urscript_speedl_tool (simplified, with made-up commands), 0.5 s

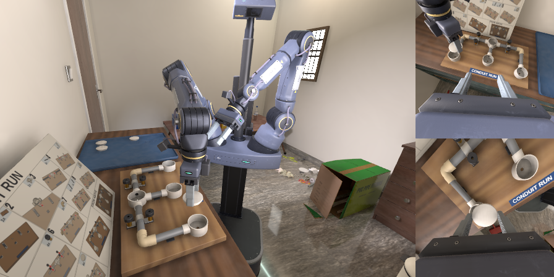R -29 353 452, 0 100 0, 14 0 99, 58. L 33 255 659, -58 72 -39, -57 -1 82, 60. Base. Camera 478, 1 36 93, 100 -4 0

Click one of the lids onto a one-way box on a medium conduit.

right: speedl(in_tool([-0.036, -0.042, 0.080, -0.01, 0.01, -0.06]), a=5)
right: rq_move(143)
left: speedl(in_tool([0.000, 0.000, 0.000, 0.00, 0.00, 0.00]), a=5)
left: rq_move(117)
set_base([0.000, 0.000, 0.000])
